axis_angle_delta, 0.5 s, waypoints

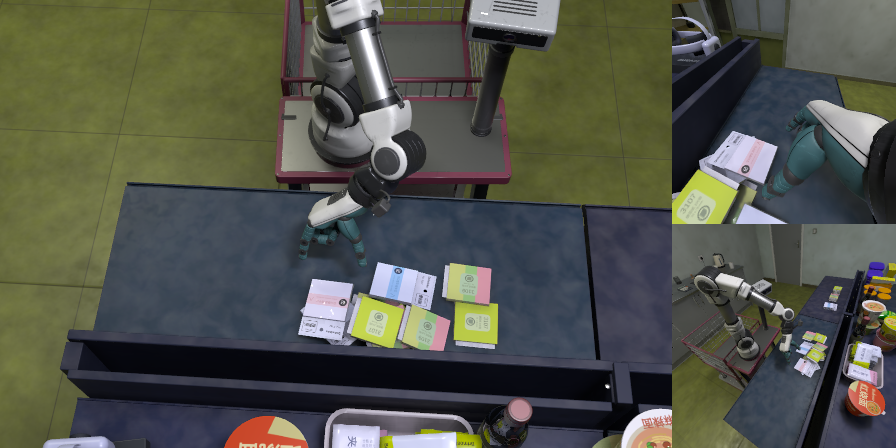R 669 -124 82, 46 3 -89, -18 -98 -13, 64, tips 15 -7 124, 16 101 125, 6 43 75, -10 40 66. Camera 1246 -87 1306, -46 -2 -89, -2 100 -2

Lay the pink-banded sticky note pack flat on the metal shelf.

position: 1.7 -0.5 -2.9; rotation: 0.09 -0.99 0.07 0.8; gripper: 6.0; thumb: 0.0 0.3 0.0; index: 0.0 -0.3 0.0; middle: 0.0 0.0 0.0; ring: 0.0 0.0 0.1
